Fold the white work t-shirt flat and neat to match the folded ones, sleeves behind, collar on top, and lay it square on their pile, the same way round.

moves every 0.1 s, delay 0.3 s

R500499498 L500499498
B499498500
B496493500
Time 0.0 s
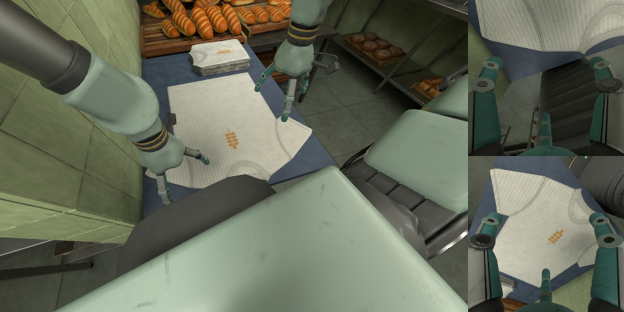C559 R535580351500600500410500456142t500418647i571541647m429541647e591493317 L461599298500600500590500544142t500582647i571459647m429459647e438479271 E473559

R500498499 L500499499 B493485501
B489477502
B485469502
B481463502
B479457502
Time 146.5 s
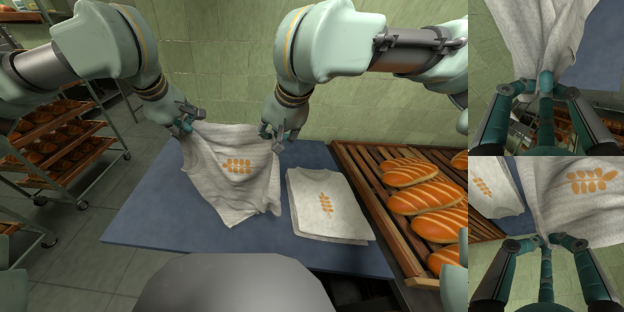C542 R526562343505587548430469564004t500490646i511506646m494504648e593518309 L463562349505588548512547413019t500497643i512486644m527516623e394530309 E500542

R502519517502501500500 L503519517502499500500
R502519517 L502519517
R502520517502501500500 L502520517502500499500
R502521517 L502520517502500499500
R502521517502501500500 L502521517502499499500
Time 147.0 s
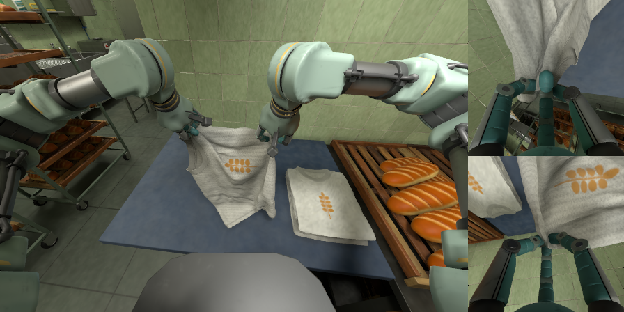C542 R527572351506586550431467564004t500490646i511506646m494504648e593528313 L464572358505586550513549414019t500497643i512485644m527516623e396541313 E500542

R502521517502500501500 L502520517502499499500
R502520517502500501500 L502520517502499499500e507529506
R503521516502501501500 L502520517
R503520517502501500500e499529505 L502521517502500500500
R502520517502501500500e497529505 L502520517502500500500
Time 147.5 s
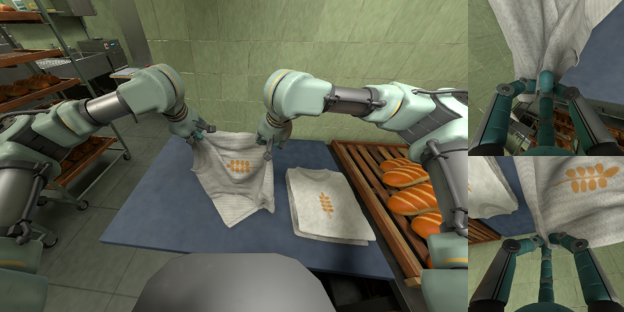C542 R528582360505585552432465564004t500490646i511506646m494504648e593540316 L465582367506585552515551415019t500498643i512486644m527516623e398552315 E500542

R502519517e498530504 L502520517502500500500
R502520517502500500500e498528503 L502519517502499500500
R502519518502500500500 L502519517502499499500
R502519517502501500500 L502519517502500499500
R502519517502501500500 L502519517502500499500
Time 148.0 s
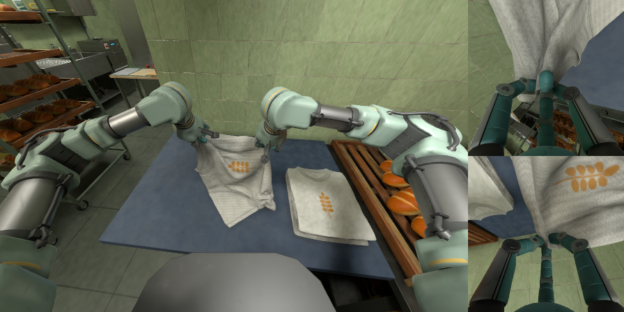C542 R529592369506584554432463564004t500490646i511506646m494505648e593552318 L466592376506584554515553416019t500497643i512485644m527516623e401563317 E500542

R502519517 L501519518502500500500
R502519517502500500500 L502519517502500500500
R502519517 L502519517502500500500
R502519517502501501500 L502518516
R502518517 L502518516502499500500
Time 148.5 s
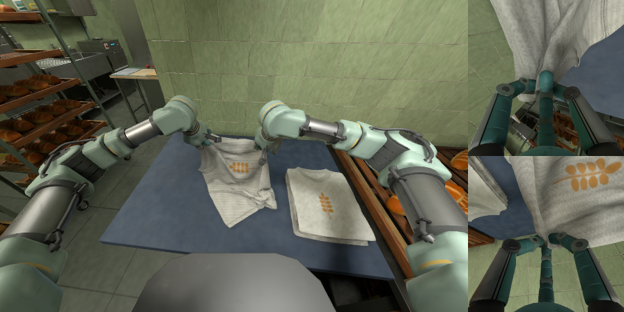C542 R530602378506583556433462564004t500490646i511506646m494505648e591562318 L467602385506583556516554418019t500498643i512486644m527516623e405572317 E500542

R502518516502501500500 L502518516
R502518516502500500500 L502519516502500499500
R502518516502500500500 L501518517502500499500
R502518516 L502518516
R502517516502501500500 L502517516502500500500
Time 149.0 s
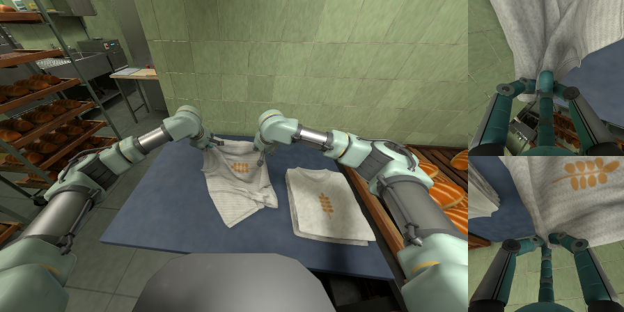C542 R531611386506581558434460563004t500490646i511506646m494505648e589570318 L468612393506582558516556419019t500498643i512486644m527516623e409578318 E500542

R502518515 L501517515
R502517515502500500500 L501517515502500500500
R502517515502500500500 L501517515
R502517514 L502517514
R501516514 L502517514501500500500
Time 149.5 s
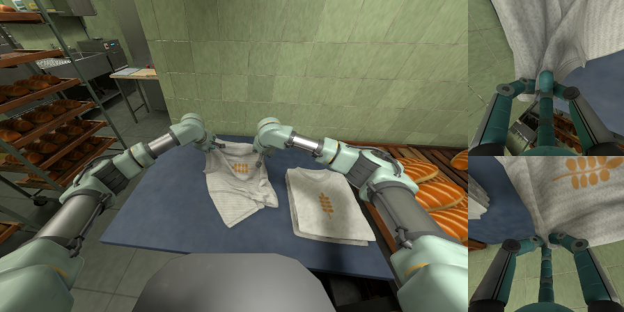C542 R532621394507580559434459563004t500490646i511506646m494505648e586576318 L469621401507580559517558420019t500497643i512485644m527516623e414583318 E500542

R501516514501501501500 L501516514502499500500
R502515514 L501515514
R502516513502500500500 L501515513
R502515513502500500500 L502515512501500499500
R502515512 L502515512
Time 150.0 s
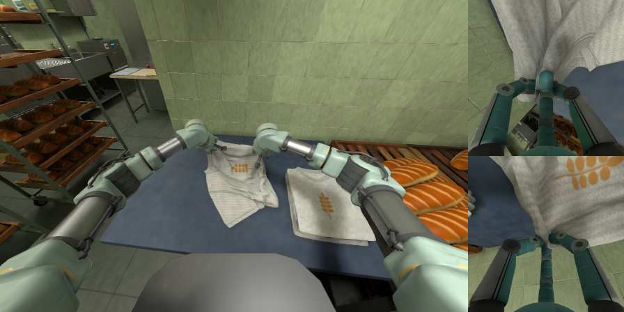C542 R533628401507579560435458563004t500490646i511506646m494505648e582580318 L469628408506579561517559421019t500498643i512486644m527516623e419586319 E500542

R501514512 L501515512502500499500
R501514512501501500500 L501514512502500500500
R501514512 L501514511
R501513511502500500500 L501512511
R502513510 L501512511501500500500
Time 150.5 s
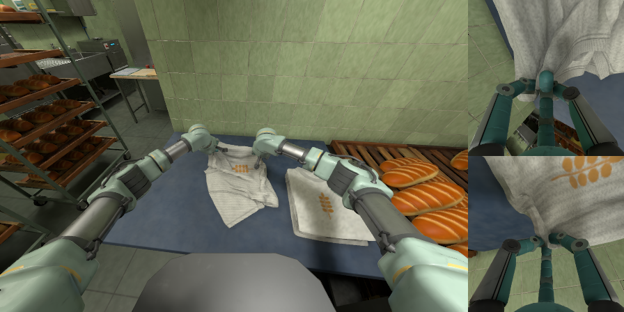C542 R533637408507578562435456562004t500490646i511506646m494505648e576584319 L470637415507578562518560422019t500498643i512486644m527516623e426589320 E500542

R502512510 L501511510
R501511510501501500500 L502511509
R501511509 L501511509501500500500
R500511508 L501511509
R501511508501500500500 L501510508502500500500
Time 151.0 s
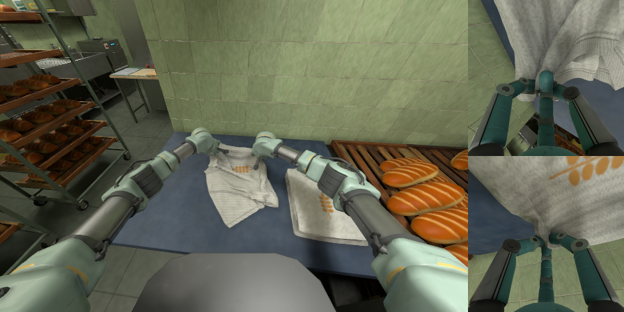C542 R534643414507577563435455562004t500490646i511506646m494505648e571587320 L471644421507578562517561422020t500497643i512485644m527516623e435589321 E500542

R501509508 L501508506
R501505504 L500505502
hold
hold
hold
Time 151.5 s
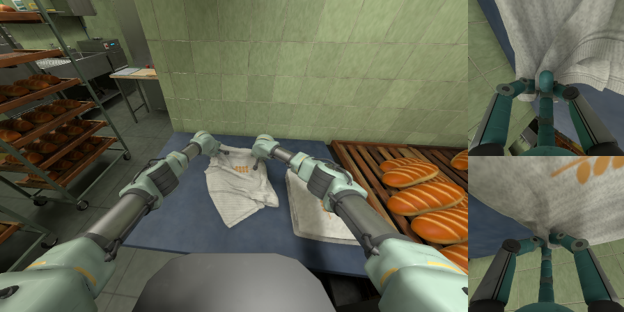C542 R534649419507577564435455562004t500490646i511506646m494505648e565588320 L472649426507577564517562423019t500497643i512486644m527516623e445587322 E500542

hold
hold
hold
hold
R501498497
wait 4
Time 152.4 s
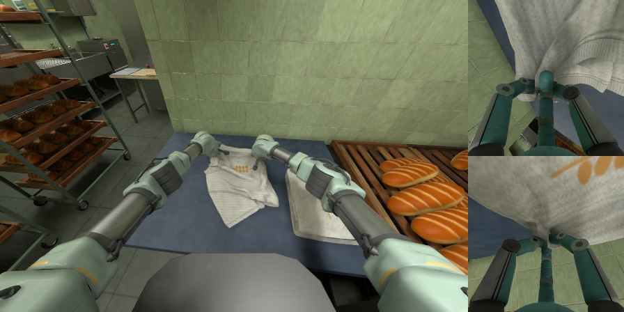C542 R534649419507577564435455561004t500490646i511506646m494505648e564588320 L471649426507577564517562423019t500497643i512485644m527516623e448587322 E500542

hold
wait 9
Rt500526483i468482473m534479467 Lt500485487i474523478m496497504
R500497497t500505494i487493489m512492487 L499496495t500503497i491513492m474485518
Rt500480500i513508499m483509498 Lt500529504i513500501m455473523
Rt500474501i522514501m472515499 Lt500538504i521494502m446469519
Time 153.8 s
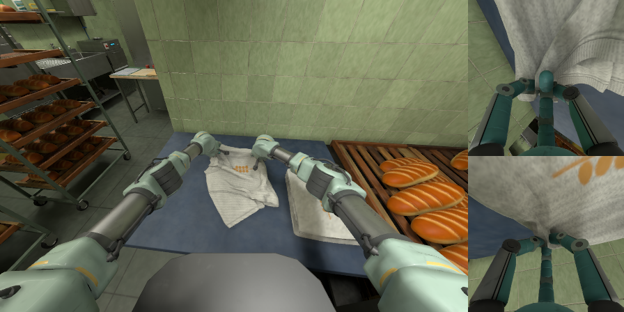C542 R535649419507577564435455561004t500490646i511506646m494505648e564588320 L471649426507577564517562423019t500497643i512485644m526516623e448587322 E500542

Rt500470501i525517502m469518500 Lt500536504i524490503m451471513
Rt500483501i517511502m480512501 Lt500521500m464480504
Rt500494500i507504500m493504500 Lt500507499i506497501m486492501
Rt500501500i501500500 Lm497498500
Rt500502500i499499500 Lt500499500i498501500m502501501
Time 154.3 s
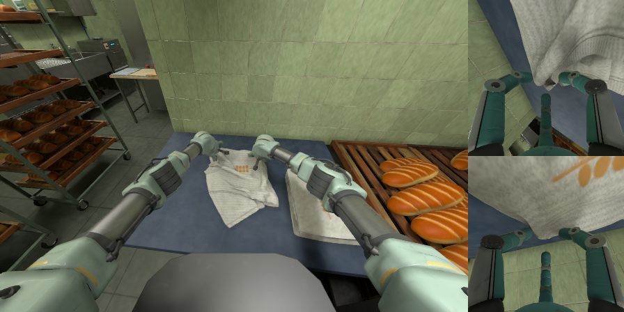C542 R535649419507577564435455561062t500460646i533520647m467519646e565588320 L471649426507577564517562424059t500538647i534481646m469482646e447587322 E500542

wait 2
R500498498
hold
R500497498
L499496496
hold
R501497498
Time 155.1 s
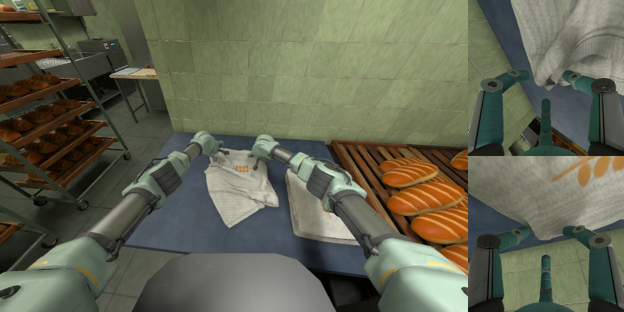C542 R535649419507577564435455561062t500461646i534520647m466520646e564588320 L471649426507577564517562424062t500539646i534481646m466480647e447587322 E500542

L500496495
R500496497
R500497497 L499496495
R500497497
R500497498 L499496495
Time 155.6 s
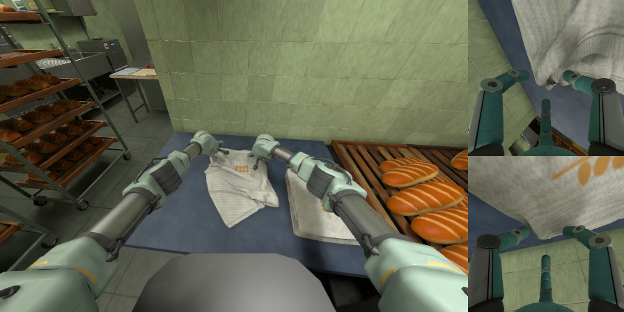C542 R535648419507577564435455561062t500461646i534520647m466520646e565588320 L471648426507577564517562424062t500539646i534481646m466480647e447587322 E500542

L499496495
R500497498
R500497497
L499496495
R500497498
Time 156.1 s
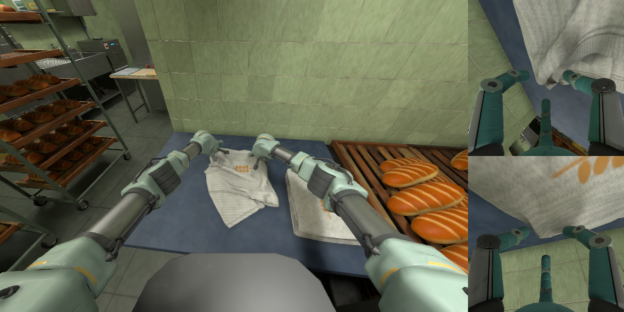C542 R535648419507577564435455561062t500461646i534520647m466520646e565588320 L471648426507577564517562424062t500539646i534481646m466480647e446587322 E500542

R500497498 L499496496
R500493496500500501500 L499493494
R500488492499501501500 L498488491499500500500
R501484489498502502500 L496483487498500500500
R500482488 L495481487497500500500
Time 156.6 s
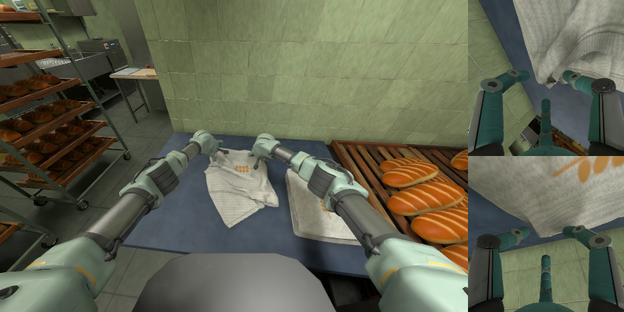C542 R535647419507577564435455561062t500461646i534520647m466520646e565587320 L471648426507577564517562423062t500539646i534481646m466480647e445587322 E500542

R500482488497502501500 L495481487497500500500
R500482488497501501500 L496482488497500500500
R501482489497502502500 L497482488497500500500
R501482489498502502500 L496482488497500500500
R504482483496503502500e511491501 L498483485496499500500
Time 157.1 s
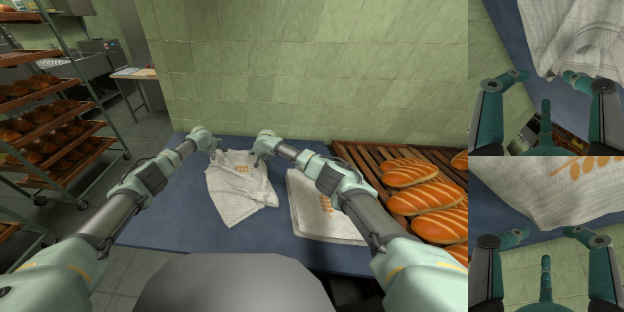C542 R535641415507578562438455564062t500461646i534520647m466520646e571586320 L469642422507579561517560422062t500539646i534481646m466480647e436587322 E500542

R509484473494504503500e520491498 L498486481495498500500e489494501
R514484464492506503500 L499488477493498500500
R516484461492507504500 L499489476492497500500
R516484460492507504500 L500489475491497499500
R516485461491507504500 L499490476491497499500
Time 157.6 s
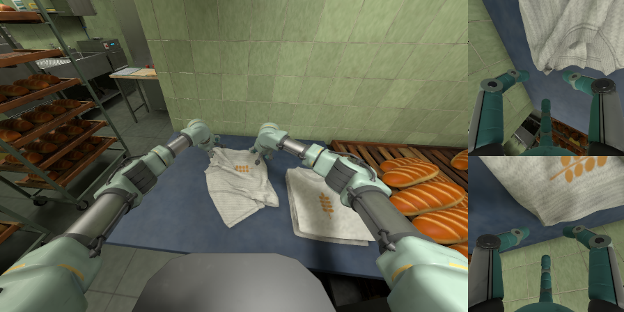C542 R537633406506583556443457570062t500461646i534520647m466520646e581581319 L468634415506583556518554418062t500539646i534481646m466480647e427584321 E500542

R516485461491507504500 L499489476492497499500
R516485461491507504500 L499490476492497500500
R516485460491507504500 L499490476492497500500
R516485460491507503500 L499490476491497500500
R516485461491507503500 L499490475491497499500
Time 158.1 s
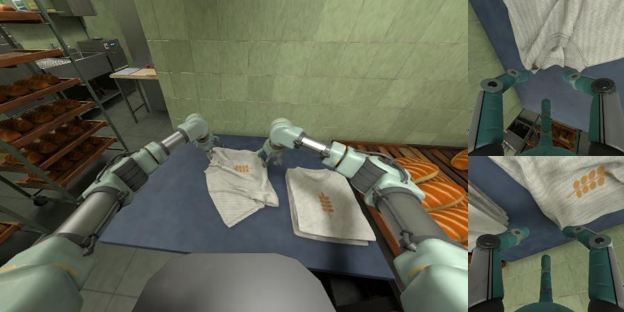C542 R544627390507589545453463580062t500461646i534520647m466520646e592577315 L468630406504589546522544413062t500539646i534481646m466480647e424583321 E500542

R516485461491507504500 L499490475491497499500
R516485461491507504500 L499490476492497499500
R516485461491507504500 L499490476492497500500
R516485461491507504500 L499490476492497500500
R515485461491507504500 L499490476491496500500
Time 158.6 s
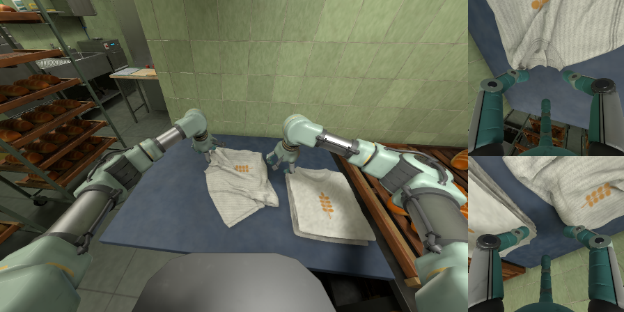C542 R552620370505595531465473590062t500461646i534520647m466520646e606569308 L467626394503594533528531409062t500539646i534481646m466480647e419580321 E500542

R512488468493505503500 L499491481493497499500
R507493482 L499494488
R502497494498501500500
L499499499499500500500
hold
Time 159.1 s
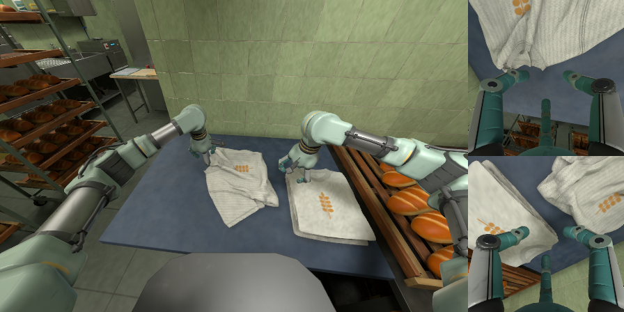C542 R558615354502598519475482595062t500461646i534520647m466520646e614563302 L467622384502598522532520407062t500539646i534481646m466480647e417576321 E500542

hold
hold
hold
hold
L499498498
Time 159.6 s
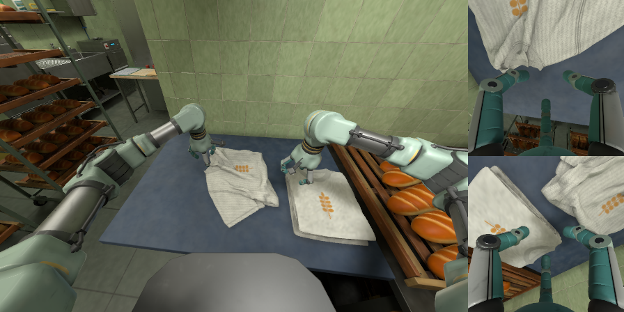C542 R559615353502598517476484596062t500461646i534520647m466520646e615562302 L467622383502598520532518407062t500539646i534481646m466480647e417576321 E500542

R498499499
hold
hold
hold
hold
L500499498 B500501500
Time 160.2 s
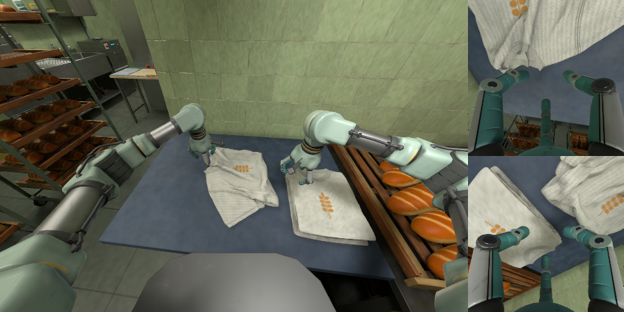C542 R559615353502598517476484596062t500461646i534520647m466520646e615562302 L467622383502598520532519407062t500539646i534481646m466480647e417576321 E500542

L501499498 B500502499
R499498499 L502499498 B500504498
L503498498500499500500 B500506497
L503498498 B500508497
L504498497 B501509497
L505499497500499500500 B501511496
L507499497 B500512495
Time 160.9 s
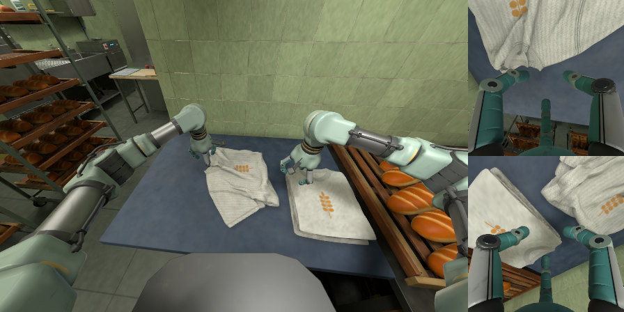C542 R559615353502598517476484596062t500461646i534520647m466520646e614562302 L467622383502598520533519407062t500539646i534481646m466480647e417576321 E500542

L507499497500499500500 B500513494
L508498496501498500500 B501514494
L509498496 B501515494
L509499497 B500516494
L509498497500499499500 B500517493
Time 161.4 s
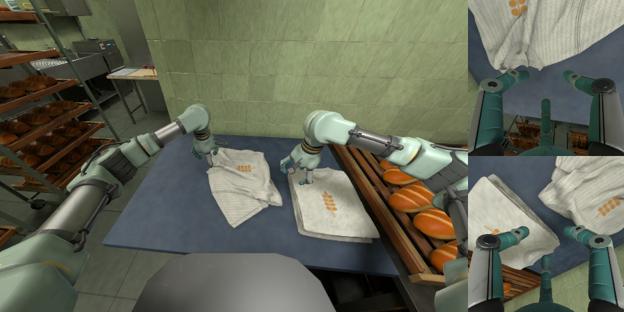C542 R559615353502598517476484596062t500461646i534520647m466520646e614562302 L471622382501598520534519408062t500539646i534481646m466480647e419575323 E500542

L509498496500498499500 B501517493
L509498496 B501517493
L510499497500498500500 B501516494
L510499497 B501516493
L510499497500498500500 B501516493
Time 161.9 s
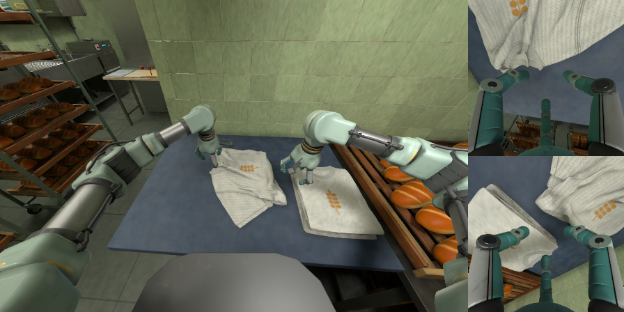C542 R559615353502598517476484596062t500461646i534520647m466520646e614562302 L476622381501598521537519409062t500539646i534481646m466480647e422575324 E500542

L509499497 B500516493
L508498497500498500500 B500515494
L507498497 B501514495
L507498497500499500500 B501513495
R500499500 L507499498500499500500 B500511495
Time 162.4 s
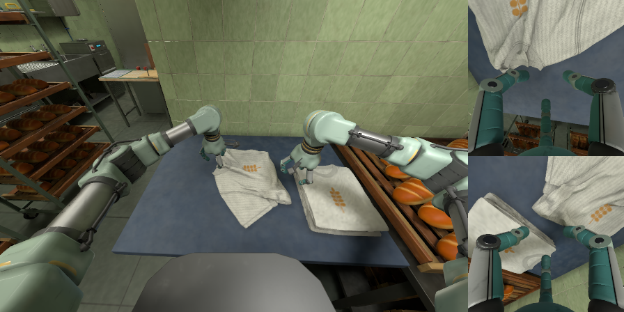C542 R559615353502598517476484596062t500461646i534520647m466520646e614562302 L480622380501598521539519410062t500539646i534481646m466480647e425575324 E500542

L506499498 B500510496
L506498497 B501508497
L504498498500499500500 B501507497
L503499499 B500505498
L502499499 B500504498
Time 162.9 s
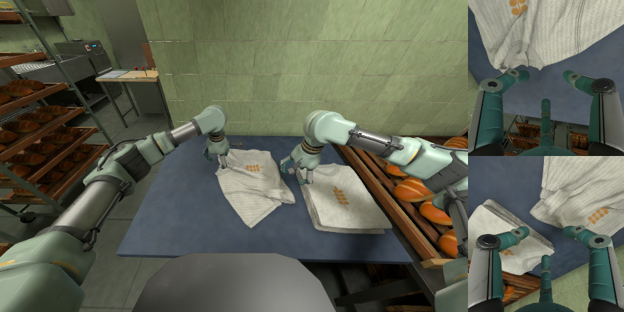C542 R559615353502598517476484596062t500461646i534520647m466520646e615562302 L484622380500598520540519410062t500539646i534481646m466480647e428574324 E500542

hold
hold
hold
L500502498
L499505498499500500500
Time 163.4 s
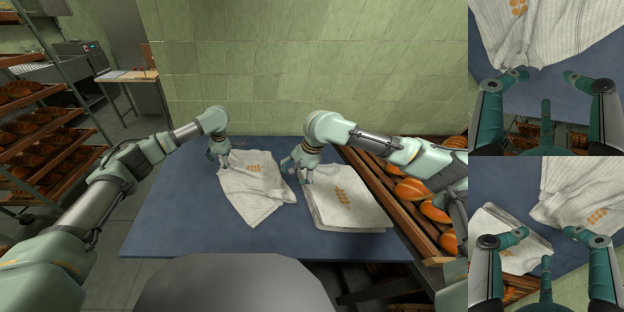C542 R559615353502598517476484596062t500461646i534520647m466520646e615562302 L485622380500598520541519411062t500539646i534481646m466480647e430574325 E500542

L499509498498499500500
L499510499
L500511498498499500500
L500512498
L500513498498499500500
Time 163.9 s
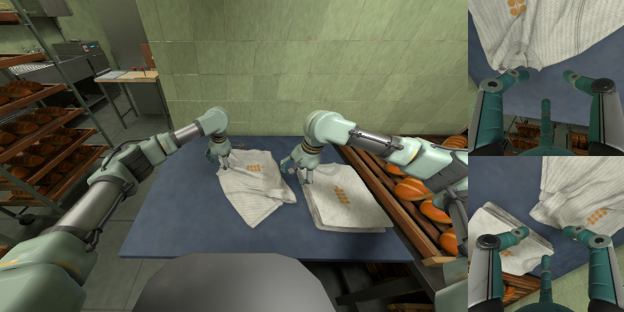C542 R559615353502598517476484596062t500461646i534520647m466520646e615562302 L485624380500598519541518411062t500539646i534481646m466480647e430575325 E500542

L499514498498499499500
L500514498497499499500
L499515498497499500500
L500515499498499500500
L500516498498499500500
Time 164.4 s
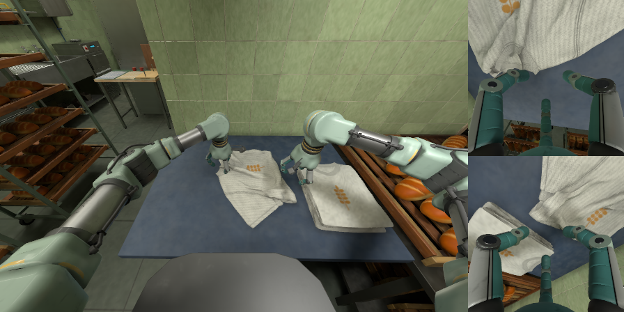C542 R559615353502598517476484596062t500461646i534520647m466520646e615562302 L485631379500599516543514411062t500539646i534481646m466480647e432579324 E500542

L500517498498499500500
L500517498497499500500
L499517498497499500500
L500517498497498499500
L500517498
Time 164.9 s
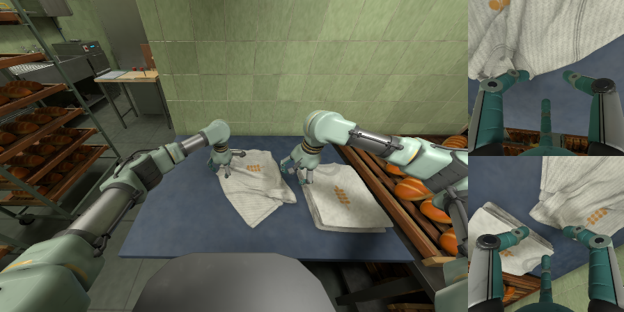C542 R559615353502598517476484596062t500461646i534520647m466520646e615562302 L486639379500599512544511411062t500539646i534481646m466480647e435582323 E500542

L500516498498499500500
L499515498497499500500
L499516498497499500500
L500515498498499500500
L500514498498499500500
